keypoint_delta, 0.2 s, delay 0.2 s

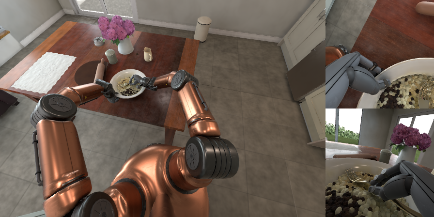R -235 724 618, -72 69 -2, -36 -35 86, 1, tips 15 30 105, 20 42 105, 5 46 106, -9 35 50. L -322 727 513, 23 63 75, 38 -76 52, 0, tips 12 -27 104, 17 -40 104, 3 -41 104, -10 -39 102. Camera 797, 0 87 49, 100 0 0

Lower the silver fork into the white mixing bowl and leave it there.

R505478498519520453480482546t499472500i501530501m500530500r500499504 L500500500502497502498504498t500490497i499506497m500502499r500501499
